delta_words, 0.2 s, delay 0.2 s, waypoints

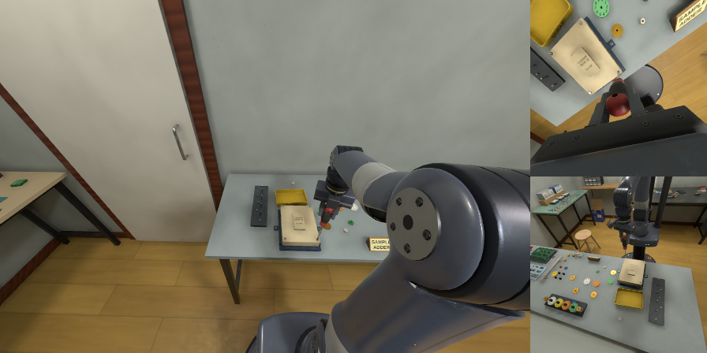R 211 483 381, 0 100 1, 93 0 -36, 31. Base. Camera 1505, 0 64 77, 100 0 0

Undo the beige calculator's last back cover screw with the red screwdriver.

R down 4 ccw 54 close 9 B500500500
